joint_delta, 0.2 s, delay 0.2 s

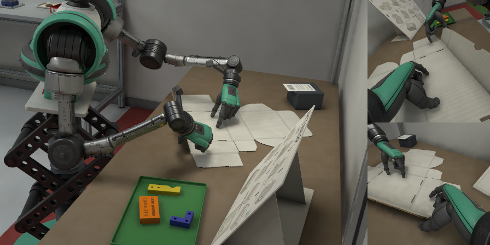R joints 0 14 7 123 47 -83 15, 420 -163 36, -14 56 -81, 99 10 -10, 50, tips 16 2 124, 15 91 125, 6 43 75, -10 40 66, -22 39 60. L joints 57 15 -39 58 79 -91 -51, 515 52 16, -36 -4 -93, -12 99 0, 48, tips 17 -4 124, 16 -90 125, 6 -44 71, -10 -41 64, -22 -39 58. Torso joints 241. Base. Camera 294 -1463 748, 6 90 -44, 100 -5 4

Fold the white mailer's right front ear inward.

R597481439404458547501501t499500501i500500500m500500500r500501500l500500500 L495495490484491504493497t498498500i499502500m500500500r500500499l500500499 T499 B500500500
